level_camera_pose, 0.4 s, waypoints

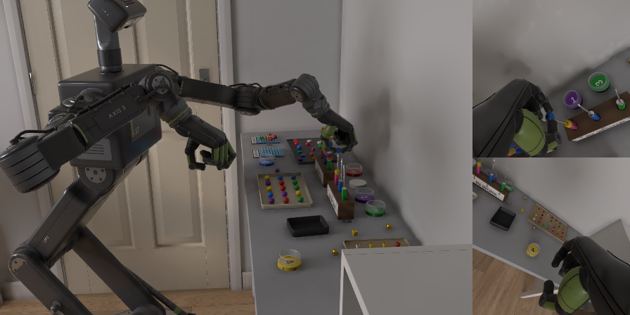R -72 421 1094, 1 100 1, 100 0 -9, 13, tips 17 27 106, 18 67 107, 7 44 74, -10 40 66, -21 39 60. L 279 514 1445, -2 100 2, -99 -2 -11, 4, tips 17 -32 106, 18 -60 108, 6 -43 71, -10 -41 63, -21 -39 57. Base. Camera 660, -1 34 94, 100 4 0
R482605523501600501600500491013t500500500i500500500m500500500r500500500l500500500 L570628611498600502401498489004t500500500i500500500m500500500r500500500l500500500 B500500500

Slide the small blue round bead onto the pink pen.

R482605523501600501600499491013t500499500r500501500 L570633611498600502401498489003i500501499
